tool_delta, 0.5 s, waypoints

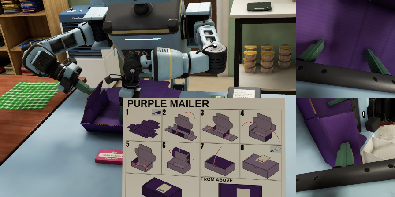R -278 569 1167, 78 59 -20, 57 -81 -15, 0. L -158 678 1188, -25 97 6, 24 0 97, 101. Base. Camera 695, -5 47 88, 99 10 0

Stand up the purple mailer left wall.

R496498502500500500500 L497499514501500498500 B500500500
